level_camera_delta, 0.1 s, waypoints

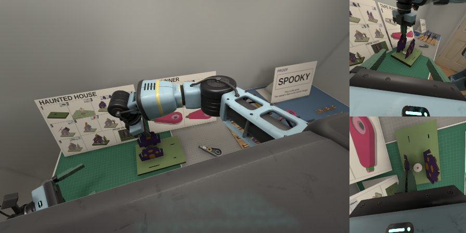R -127 492 314, 26 96 7, 27 -1 -96, 3. L -302 463 110, 72 14 68, 69 1 -73, 109. Base. Camera 624, 0 76 65, 100 0 0

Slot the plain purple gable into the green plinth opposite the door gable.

R500505499500500500498 L500501500 B500500500
